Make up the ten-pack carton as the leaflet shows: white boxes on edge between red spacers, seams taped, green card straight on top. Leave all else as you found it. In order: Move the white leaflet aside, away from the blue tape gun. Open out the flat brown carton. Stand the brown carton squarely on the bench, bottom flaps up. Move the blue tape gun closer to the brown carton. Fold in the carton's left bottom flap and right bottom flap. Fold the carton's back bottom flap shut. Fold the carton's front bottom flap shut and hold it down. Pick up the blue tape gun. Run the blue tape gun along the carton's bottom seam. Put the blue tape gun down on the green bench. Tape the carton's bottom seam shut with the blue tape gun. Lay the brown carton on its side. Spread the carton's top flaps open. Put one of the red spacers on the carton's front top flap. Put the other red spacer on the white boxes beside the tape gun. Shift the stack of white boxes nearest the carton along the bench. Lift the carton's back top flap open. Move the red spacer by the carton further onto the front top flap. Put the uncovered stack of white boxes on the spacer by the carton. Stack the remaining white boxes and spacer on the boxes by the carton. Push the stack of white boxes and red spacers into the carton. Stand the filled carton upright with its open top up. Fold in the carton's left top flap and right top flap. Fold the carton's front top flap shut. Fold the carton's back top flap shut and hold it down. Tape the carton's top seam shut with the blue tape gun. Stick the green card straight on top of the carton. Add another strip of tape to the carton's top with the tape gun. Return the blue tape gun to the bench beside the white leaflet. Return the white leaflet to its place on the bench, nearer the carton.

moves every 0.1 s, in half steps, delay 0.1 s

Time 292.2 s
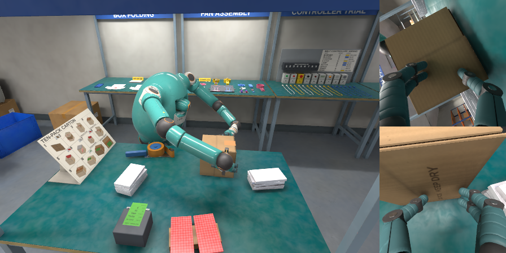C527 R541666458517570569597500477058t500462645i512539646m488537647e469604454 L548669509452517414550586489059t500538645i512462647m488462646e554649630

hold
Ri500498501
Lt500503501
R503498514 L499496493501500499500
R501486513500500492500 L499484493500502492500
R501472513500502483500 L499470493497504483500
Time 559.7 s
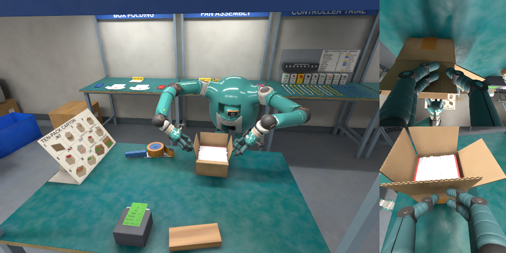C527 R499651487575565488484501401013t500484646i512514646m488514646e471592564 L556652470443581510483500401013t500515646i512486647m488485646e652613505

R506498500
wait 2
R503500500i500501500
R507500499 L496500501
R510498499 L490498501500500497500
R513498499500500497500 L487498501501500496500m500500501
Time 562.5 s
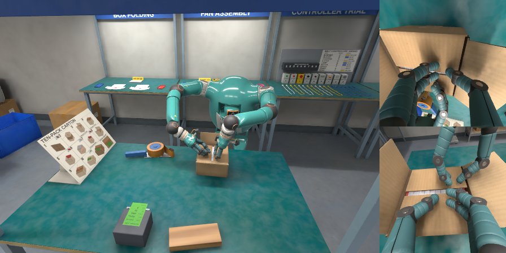C527 R520657484581557487484500401012t500484646i512514647m488513646e475594561 L532660474480596521482518403012t500514645i512486647m488485647e605608505

Rm500505502 Lt500504502
hold
R497510500
R491510503501500499500 L492506500500500497500t500504502
R484508504m500505501 L482508504500498497500
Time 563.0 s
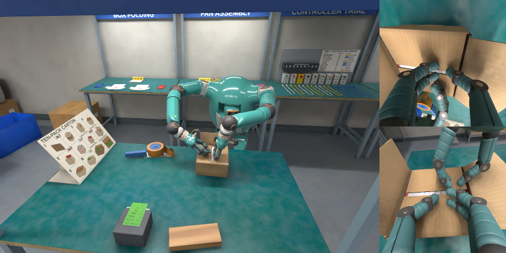C527 R520657484582556487484500401013t500484646i512514647m488514647e475595561 L531660474481596521483518403012t500515645i512486647m488485647e603608505

R477506503501498499500m500504501 L473508507500498497500
R476506501500498500500 L475508506500498497500
R484506501500498500500 L482508504t500504501
Rm500501500 L493506501500498500500t500502500
hold
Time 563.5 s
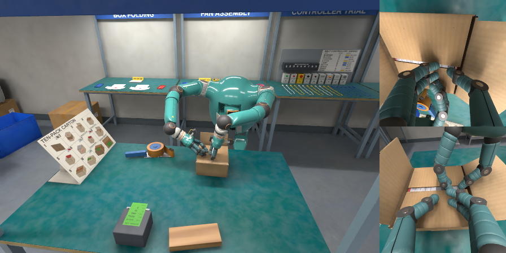C527 R517656485583555488486500401014t500484646i512514647m488517648e474597561 L526660475482596520485518403014t500516646i512486646m488485647e596607508

Rm500500499
R490504501t500503500i500496500m500496500
R463488511t500505500i500494500m500494500 Lt500501501
R432468522500502500500t500505500i500494500m500494500 Li500499501
R433456526489506494500t500505500i500494499m500493499
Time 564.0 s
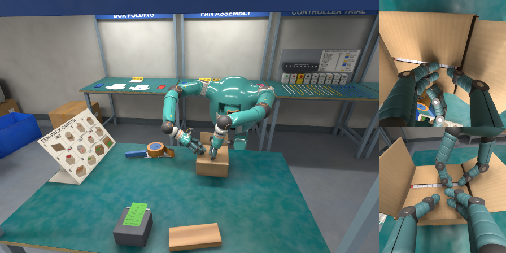C527 R512655487583555488485500401008t500487646i512511647m488514647e472596562 L526660475482596520485517403014t500516645i512486646m488485647e596607508

R455458528477512489500t500505500i500494499m500493499
R477460525468522484500t500505500m500494500 Li500499500
R491460525459530481500t500501500i500499500m500499500
R500460528459538481500t500506497i500496498m500495498
R504460530466544483500t500514493i500489495m500489495e441504609 Lt500501500
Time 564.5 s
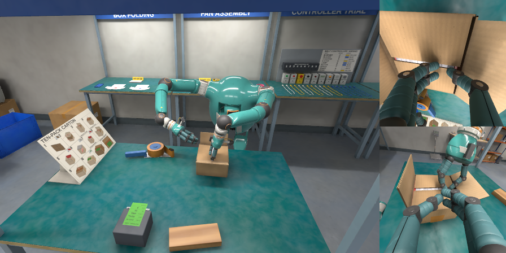C527 R503642493583536458465476410000t500493646i512505646m488507647e455590582 L526660475482596520485517403014t500516646i512485646m488485647e596607508

R510460533476548490500t500521488i500483492m500483492
R515464535487548496500i500484492
R517472531497540500500t500512494i500490496m500491496
R515482524506532503500t500505497i500496498m500497498
R517488520513526504500t500498501i500501501m500502501
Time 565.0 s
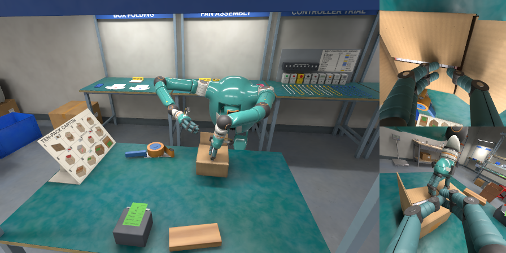C527 R506632501559523423430466436000t500497644i512502646m488502645e443593609 L526660475482596520485517403014t500516645i512485646m488485647e596607508

R520490523518522507500t500499500e490536521 Li500499501
R524488524521522510500e496514507
R531492531535520516500e506478483 Le500504500
R539496537545514520500e514456463
R542510543554504523500 Lt500501501
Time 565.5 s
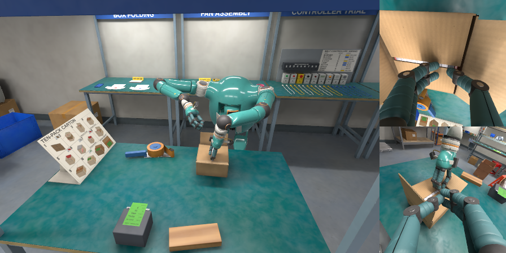C527 R512630509539548421421473445000t500495644i512503646m488504646e441597613 L526660475482596520485517403014t500516645i512485647m488485647e596607508

R541522541556496523500
R542536537556488520500
R539546531554482517500
R538550524552476516500
R532546519545476512500
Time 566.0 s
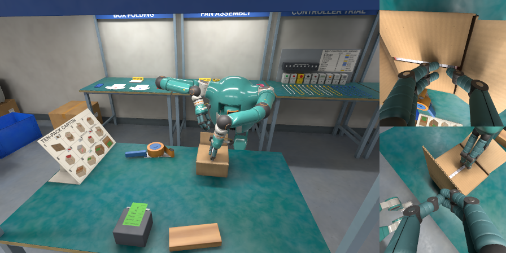C527 R524641521530589465434493426000t500495644i512503646m488504646e450589590 L526660475482596520485517403013t500516646i512485647m488485647e596608508

R518528510525486506500
Rm500499500
hold
R500500500500500500500i500499499
R501502493
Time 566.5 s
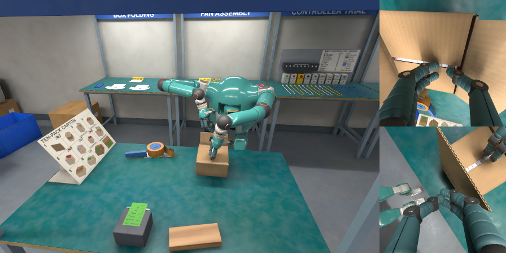C527 R527645522529593477438500421000t500495644i512503646m488504646e453590585 L526660475482596520485517403013t500516646i512485647m488485647e596608508

R502504473500502500500
R499508456499504499500 Lt500501500
R495508449496506493500
R490508450492508489500
R489510452486508486500
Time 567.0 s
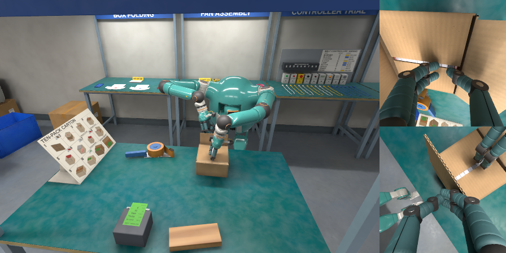C527 R527646513532591474436501423000t500495644i512502646m488504646e455593581 L526660475482596520485517403013t500516645i512485647m488485647e596608508

R489516452485510484500e493522504
R490522450482512482500e489522511 Li500499500
R489528455480514480500
R486536466479514479500
R487540479479512481500
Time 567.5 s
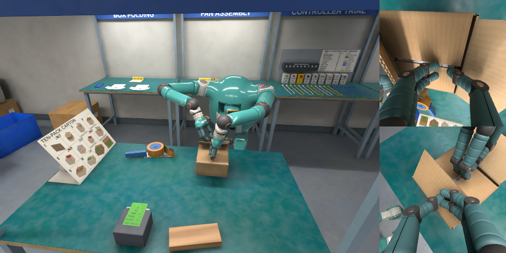C527 R525651501543580457428500430000t500494645i512503646m488500644e452599583 L526660475482596520485517403014t500516645i512486646m488485647e596607508

R492528489t500502499m500505502
R494514494497502497500t500502499
hold
Rt500501499 L500506500i500499501
R497508500
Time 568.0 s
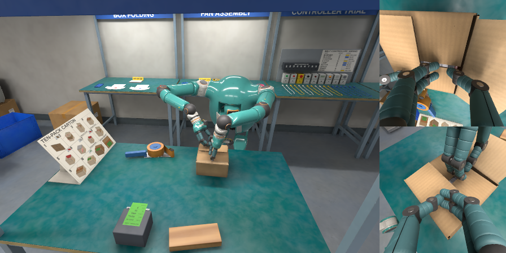C527 R523655499546573450426500433000t500494644i512503646m488500644e450604586 L526660475482596520485517403014t500516645i512486646m488485647e596607508

R497510500 Lt500500501
R497512500m500505502 Li500498501
R497512500t500501500i500499500
R497512500
R497514500
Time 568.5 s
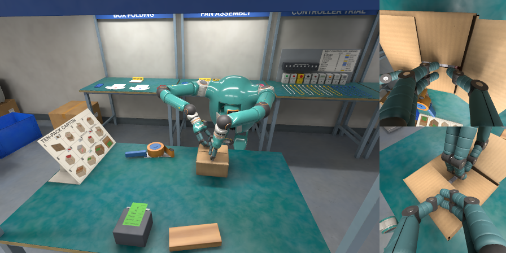C527 R523655499546573449426500433000t500493644i512502646m488500643e450604586 L526660475482596520485517403013t500516646i512486647m488485647e596607508

hold
R499514501t500500499 Lt500500499
Rm500506503
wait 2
L513472485500500511500t500506500i500491501m500494500
R497516503 L526440466500498525500t500517500i500481500m500486499
L536438445498496541500t500525500i500476499m500478499
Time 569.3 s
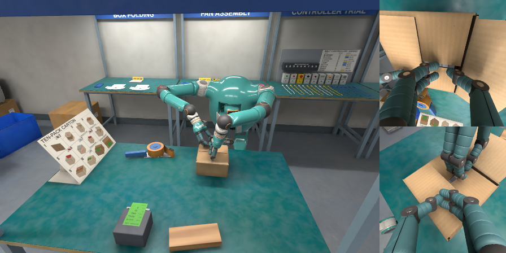C527 R523655498546573449426500433000t500493644i512502646m488500643e450605586 L527658474479596520484517403015t500516645i512484647m488485647e599606507

L539456434498496555500t500521500i500480499m500478500
L539482431497494562500m500485500
L537508435497494562500t500505500i500495500
L533542451497496557500
L527560470497496548500
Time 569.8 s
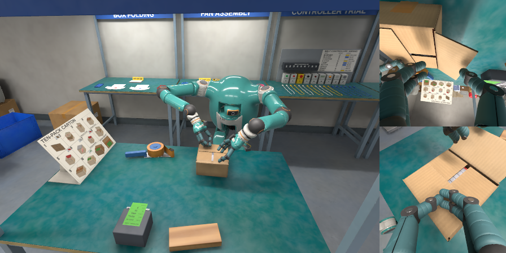C527 R523656498546573449426500433000t500493644i512502646m488500643e450605586 L536648457435574515483505402065t500542645i512459646m488460647e626614502

Rm500507503 L507536501497496525500
L486498528497498497500
R497516503 L476478535497500477500
L474476534496500467500t500499500
Rt500499500 L477478531495500463500
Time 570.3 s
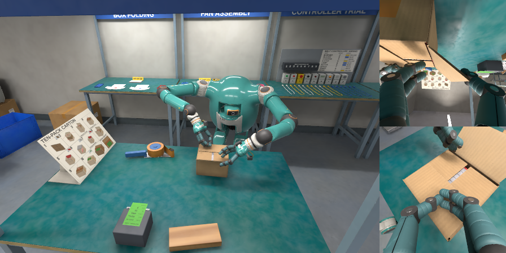C527 R524656498546573449426500433000t500493643i512502646m488500642e450605586 L537653459425565511485500401067t500543645i512459647m488459646e635622503

R497518503 L480480531493500462500
Rm500507504 L479484532493500462500
L477490531495502463500
L479494535496502462500t500498500
Rt500501500 L480494539496500465500
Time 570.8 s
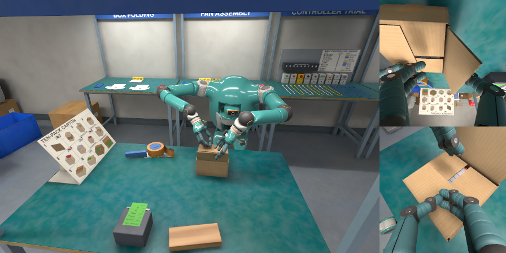C527 R523656498546572449426500433000t500492643i512502646m488500642e450605586 L531649467451587507484500401067t500543645i512459647m488459646e623608502

L491498545494500475500
L503504548497500486500
L517512545503500506500
L529522541504500521500
L537534531505500528500
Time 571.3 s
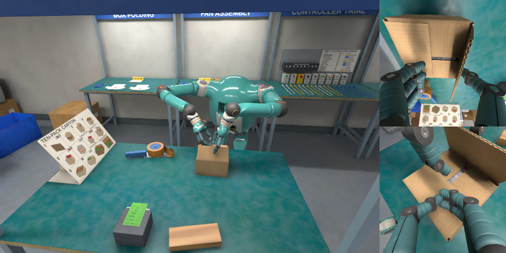C527 R523656498546572449426500433000t500492643i512502646m488500642e450605586 L530649480466594505484500401067t500543645i512459647m488459646e620603502

L534540523508500528500t500497500
L524538510515500524500
L514532500520500520500t500497501
L507522496515500510500
hold
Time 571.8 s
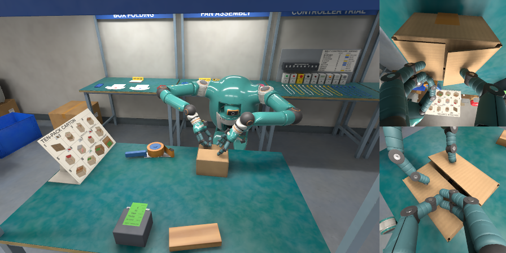C527 R524656498546572449426500433000t500492643i512502646m488500642e450605586 L537656485445582513484505401066t500542646i512459647m488459646e640615502

Lt500498500
hold
hold
L499510496
L499512496t500499499
L500514497
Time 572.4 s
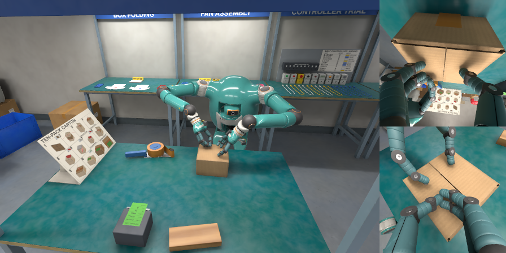C527 R524656498546572449426500433000t500492643i512502646m488500642e450605586 L538658485444581515484507402065t500541646i512459647m488459646e640616502

hold
L500516497
hold
L500518497t500501500
hold
Lt500501501
Li500500501
R493514504t500499500 Lt500501501
R472492520503498503500t500492501i500508501m500515505
R445472535504494507500t500477502i500522502m500526505
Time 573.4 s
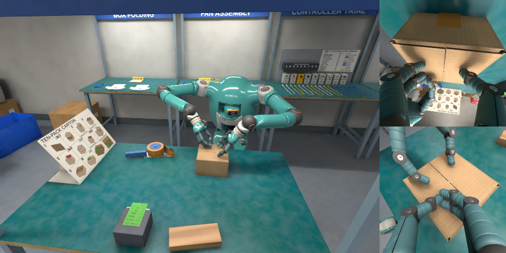C527 R523656499546572449426500433000t500492644i512502646m488501642e450605586 L538658485443581515484507402065t500541645i512459646m488459646e640616502

R421470528506486517500t500470501i500527501m500527503 Lt500502501
R404484516510476527500m500525500 Lt500503501
R397500509513472530500t500487500i500518500 Lt500503500
R394510509514470531500t500496500i500511500
R392516511513470533500m500503500
